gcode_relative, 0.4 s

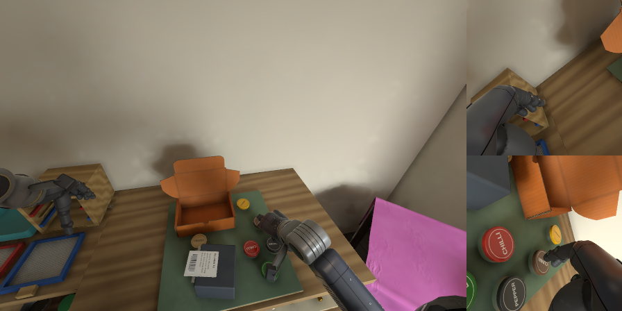R 439 -220 82, 21 -36 -91, 86 50 0, 96, tips 15 -12 123, 23 106 124, 6 106 125, -10 40 66, -21 39 59. L 516 328 239, 0 0 -100, -100 0 0, 96, tips 15 12 123, 21 -106 124, 4 -106 125, -13 -107 122, -28 -104 102. Base. Camera 120 -16 644, 81 -16 -56, -19 -98 0

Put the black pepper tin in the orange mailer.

T1 G91 G1 X-0.2 Y-0.5 Z-20.2 A0.0 B0.0 C0.0 S75.7
T1 M100 (thumb) 0.2 12.7 1.2
T1 M100 (index) 0.1 -15.1 1.0
T1 M100 (middle) -0.1 -12.9 0.0
